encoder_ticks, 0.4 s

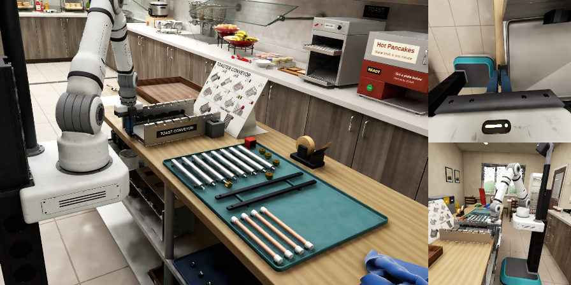R joints -54 36 117 0 27 -40, 331 378 38, 0 0 -100, 100 9 0, 6. Torso joints 582. Base. Camera -152 -1054 635, 50 77 -39, 85 -52 6
1428,2455,3384,2045,2353,1590,6,582,0,0,2048

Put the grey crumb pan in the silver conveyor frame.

1478,2487,3313,2035,2386,1549,0,582,0,0,2048
